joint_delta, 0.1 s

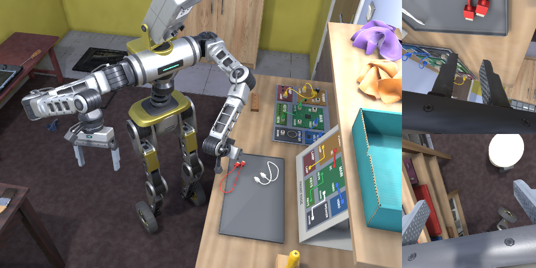R joints 127 80 -98 107 -91 105 -108, 397 -433 340, 27 -16 -95, -73 -68 -9, 110. L joints 93 -5 -120 65 98 -109 -4, 440 96 110, -16 70 -70, -94 -32 -10, 30. Torso joints 479. Base. Camera 1157 -567 1167, -59 40 -70, 57 82 0

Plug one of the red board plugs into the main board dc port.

R502498501498502502499500 L433401491320483477381500 T498 B500500500
